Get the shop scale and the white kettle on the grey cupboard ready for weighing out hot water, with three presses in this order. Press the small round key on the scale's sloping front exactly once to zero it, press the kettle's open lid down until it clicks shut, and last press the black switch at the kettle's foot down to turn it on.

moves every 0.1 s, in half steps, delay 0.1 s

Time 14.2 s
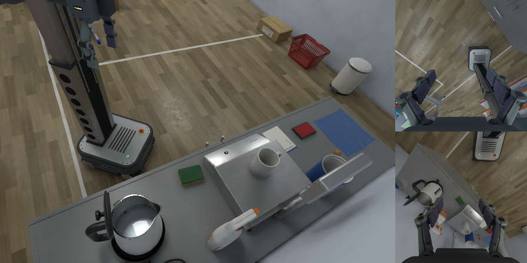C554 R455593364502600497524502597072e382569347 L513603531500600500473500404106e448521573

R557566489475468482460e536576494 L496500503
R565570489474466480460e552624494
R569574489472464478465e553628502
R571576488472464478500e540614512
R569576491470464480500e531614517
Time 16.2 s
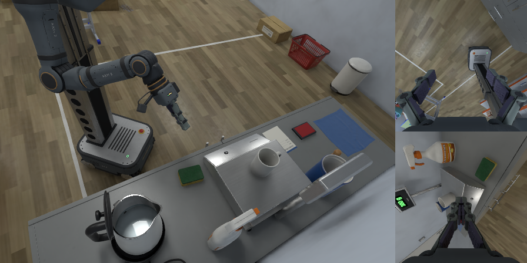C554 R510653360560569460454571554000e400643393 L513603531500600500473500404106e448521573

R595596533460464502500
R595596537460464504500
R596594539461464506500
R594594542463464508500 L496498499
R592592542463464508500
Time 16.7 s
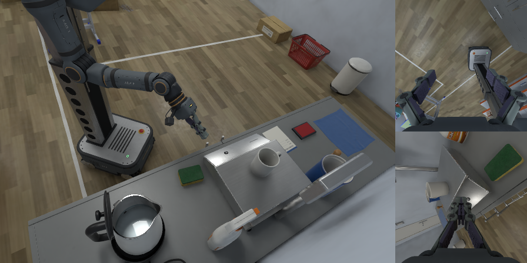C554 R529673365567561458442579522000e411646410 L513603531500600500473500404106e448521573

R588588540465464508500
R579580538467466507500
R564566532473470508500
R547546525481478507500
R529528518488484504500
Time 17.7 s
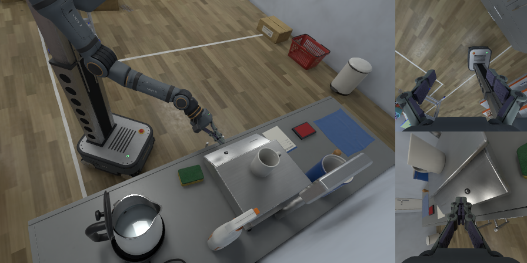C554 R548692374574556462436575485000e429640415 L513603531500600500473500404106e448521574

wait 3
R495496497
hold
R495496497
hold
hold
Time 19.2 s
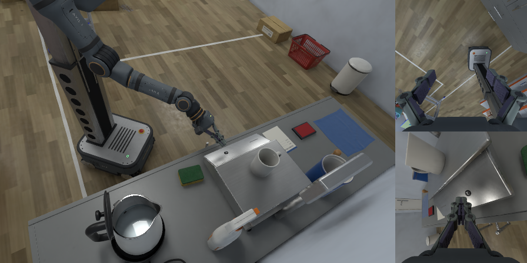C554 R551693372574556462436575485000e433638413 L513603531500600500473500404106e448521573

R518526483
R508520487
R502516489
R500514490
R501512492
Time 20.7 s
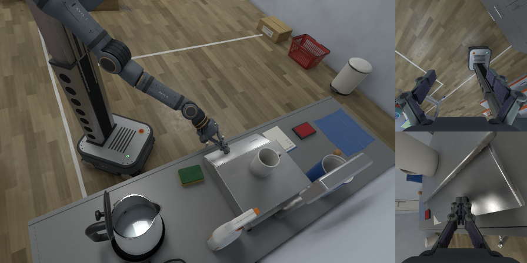C554 R555699368573556462435575485000e444629408 L513603531500600500473500404106e448521573

R485470510498504500500
R478456512496508501500
R461446508494514503500
R445440499494518503500
R424440482493522505500
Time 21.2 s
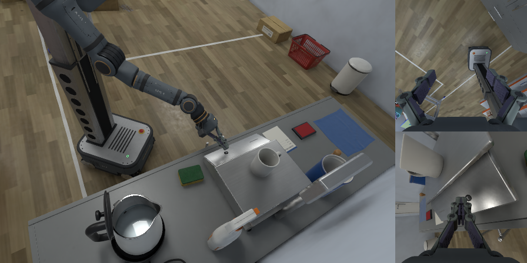C554 R552693370571557458433573487000e437635412 L513603531500600500473500404106e448521573

R407442464491524508500
R392446449491526508500
R381450438491526509500
R373454429491526509500
R370458426491526509500
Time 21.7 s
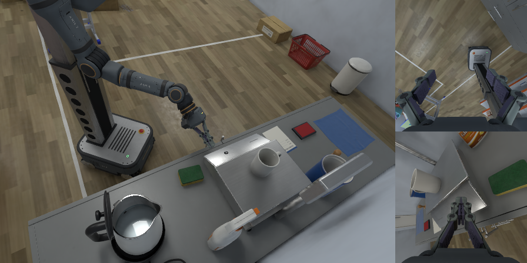C554 R534683362560558445428569494000e422643415 L513603531500600500473500404106e448521573

R370460424492526511500
R370462424492526511500
R372462423492526511500
R372462423492524511500
R372462422492524511500
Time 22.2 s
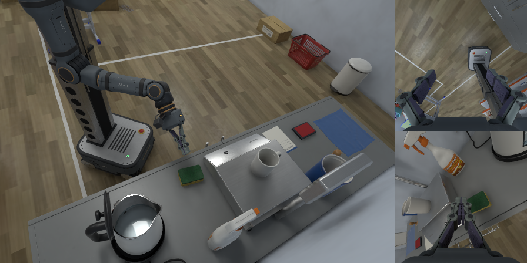C554 R509676348546558433423564503000e406646409 L513603531500600500473500404106e448521573

R370464422494524513500
R370464422494526513500
R370464422492526515500
R372462422492526515500
R373462419492526515500
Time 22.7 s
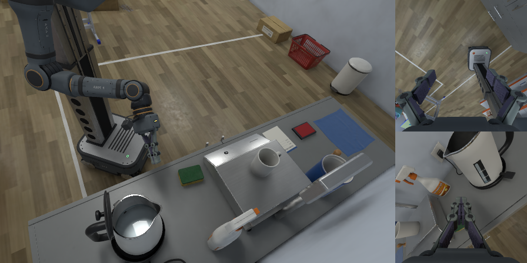C554 R484669334531559425419558512000e388643394 L513603531500600500473500404106e448521573

R375460417493528517500
R377458415491528518500
R382454412491528520500
R392450408491528518500
R409444399493528517500
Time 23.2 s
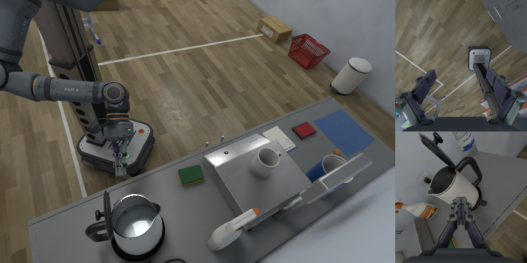C554 R461662318511557419417550524000e374624370 L513603531500600500473500404106e448521573

R426440392494526515500
R453434388498522511500
R478434392501516506500
R496442414
R504456439
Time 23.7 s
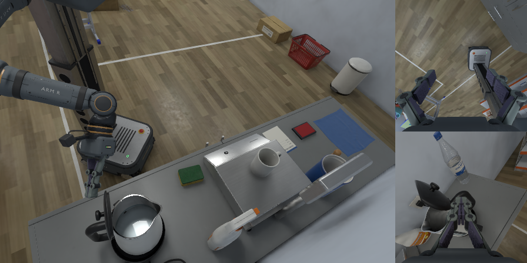C554 R450651297495555417417544534000e376593351 L513603531500600500473500404106e448521573

R502472465
hold
hold
hold
hold
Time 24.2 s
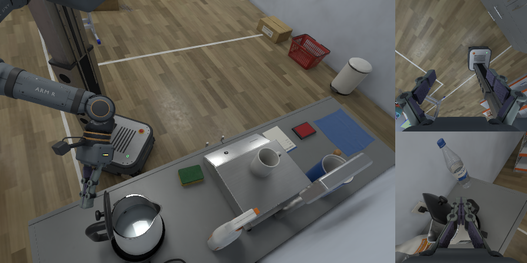C554 R451647291494556417417544536000e378588349 L513603531500600500473500404106e448521573

hold
hold
R497496505
R495496507
hold
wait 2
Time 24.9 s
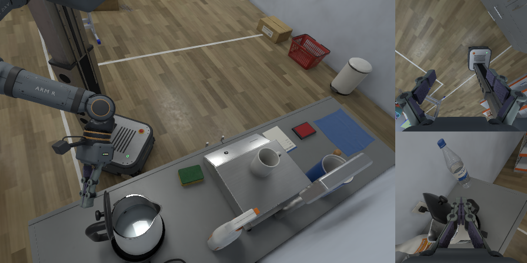C554 R451647291494556417417544536000e378587349 L513603531500600500473500404106e448521573

hold
R503498504502498498500
R511498506
R528500512501494496500
R545506517503492493500
R560510523503488491500
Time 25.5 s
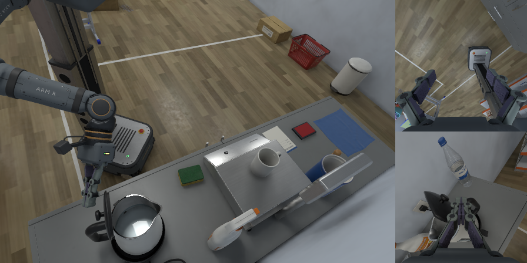C554 R452647292495557418417544535000e378591350 L513603531500600500473500404106e448521573

R569514525502486489500
R573516527500486490500
R573520525501488492500
R568526519499490494500
R559534515499492494500
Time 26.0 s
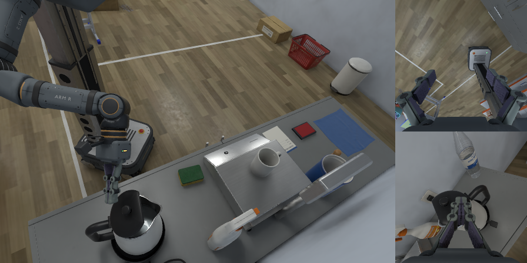C554 R465650296505558419418548530000e383614359 L513603531500600500473500404106e448521573

R544538511
R528538508
R515534506
R505528505
R503518504
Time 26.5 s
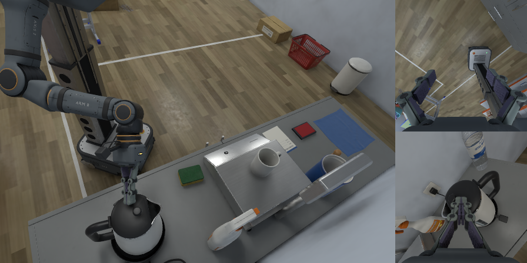C554 R474657297509558419418550527000e391626367 L513603531500600500473500404106e448521573

hold
hold
hold
hold
R498492502
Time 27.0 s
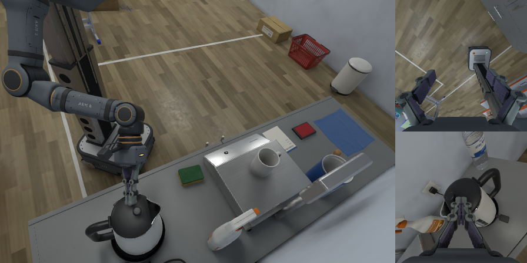C554 R475659298509557418418551526000e392627369 L513603531500600500473500404106e448521573

R495478507
R482464527
R464458554
R446482578500498502500
R433518588503498504500
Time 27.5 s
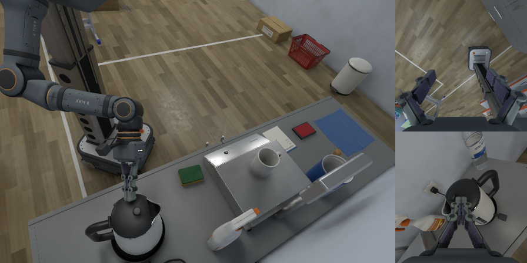C554 R473655301509558419418550526000e388625366 L514603531500600500473500404106e448521573

R433564572503496504500
R439600546504496501500
R446624519504496501500
R452634504504496499500
R456638493504494497500
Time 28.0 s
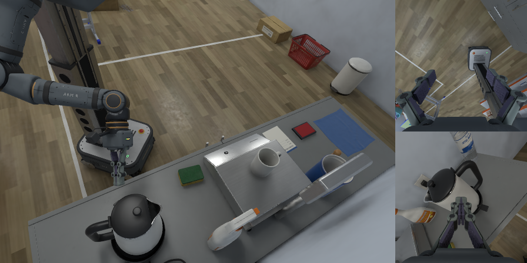C554 R462666313511559420417549525000e376623369 L513603531500600500473500404106e448521573

R462636488504492497500
R473624482
R483608481502494498500
R493586485502494498500
R497568492502496498500
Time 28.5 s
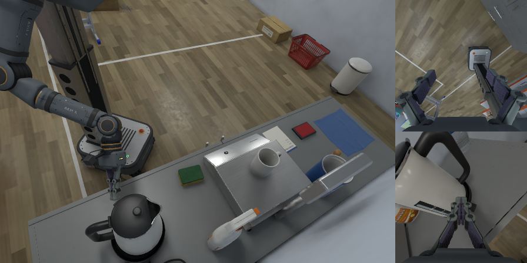C554 R456692310514560421416550523000e374631379 L513603531500600500473500404106e448521573

R500550498
R498538500
R498532502
R498528502
R498518502
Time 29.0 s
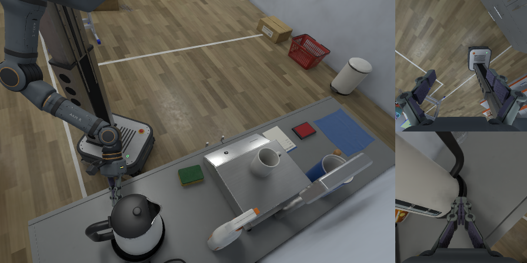C554 R455703309516560422416550522000e378636383 L513603531500600500473500404106e448521573

hold
hold
hold
hold
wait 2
R500498498
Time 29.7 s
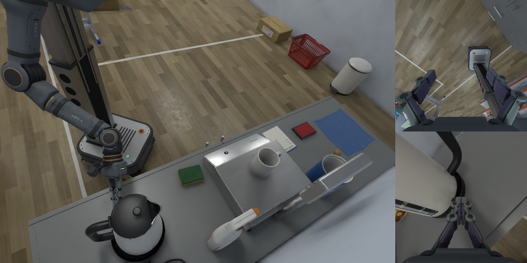C554 R455706309516560422416550522000e379637384 L513603531500600500473500404106e448521573

hold
hold
hold
hold
R498484500
R496468503500500500540
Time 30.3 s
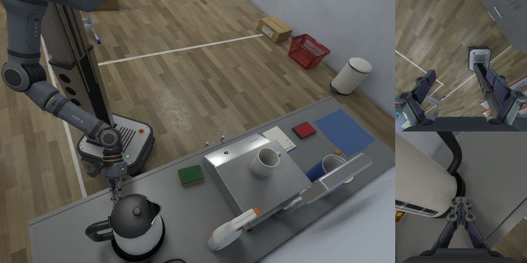C554 R456706309516560422416550522000e380637384 L513603531500600500473500404106e448521573

R492440515498500500540
R487420534498502500540
R481402558498502500540
R478392578498502502540
R475388593498502502540
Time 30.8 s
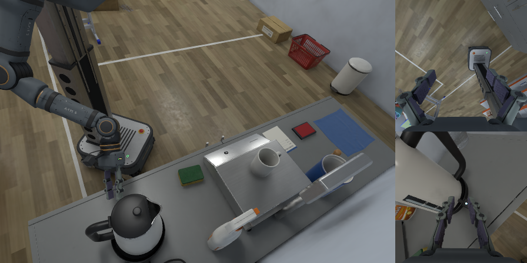C554 R454693314515560421416550522038e373632381 L513603531500600500473500404106e448521573

R476388599498502502540
R476394599500502502540
R476402591500502502533
R480420574
R482442554500502502500
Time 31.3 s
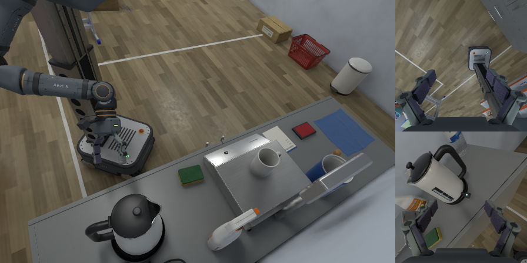C554 R450672333514560421416550522106e363622375 L513603531500600500473500404106e448521573

R489464530
hold
hold
hold
hold
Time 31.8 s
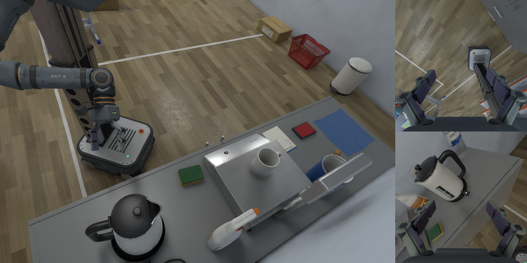C554 R448667338513560421416549523106e361619372 L513603531500600500473500404106e448521573

hold
hold
hold
hold
hold
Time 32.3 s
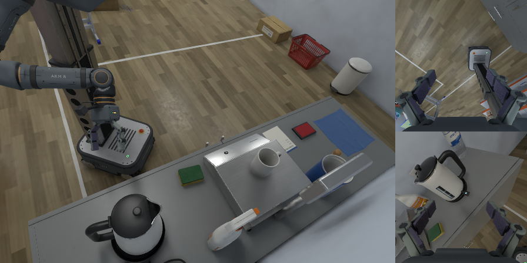C554 R448667338513560421416549523106e361619372 L513603531500600500473500404106e448521573

hold
hold
hold
hold
hold
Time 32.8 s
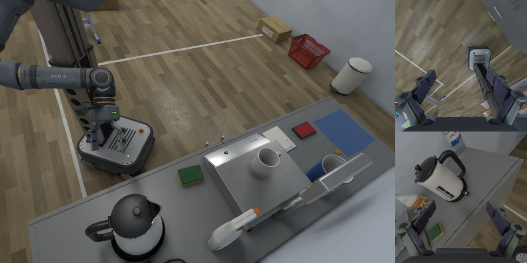C554 R448667338513560421416549523106e361619372 L513603531500600500473500404106e448521573

done
